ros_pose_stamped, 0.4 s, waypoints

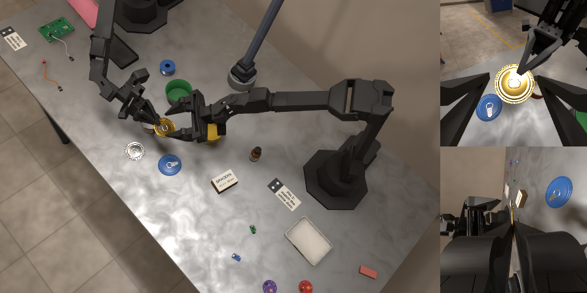R 383 -15 131, -23 92 -31, 21 -27 -94, 0. L 369 21 146, 63 -56 -53, -67 -75 -1, 66. Camera 711 381 1028, -40 -22 -89, -68 72 13
right_pose: {position: {x: 0.3831, y: -0.0155, z: 0.1310}, orientation: {x: -0.795, y: -0.156, z: 0.032, w: 0.586}}
right_gripper: {position: 0.0000}
left_pose: {position: {x: 0.3688, y: 0.0207, z: 0.1458}, orientation: {x: 0.817, y: -0.314, z: 0.452, w: 0.169}}
left_gripper: {position: 0.0660}

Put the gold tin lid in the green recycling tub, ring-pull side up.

right_pose: {position: {x: 0.3574, y: -0.0246, z: 0.1399}, orientation: {x: -0.815, y: -0.059, z: -0.031, w: 0.576}}
left_pose: {position: {x: 0.3399, y: 0.0473, z: 0.1884}, orientation: {x: 0.815, y: -0.316, z: 0.456, w: 0.168}}
left_gripper: {position: 0.0656}
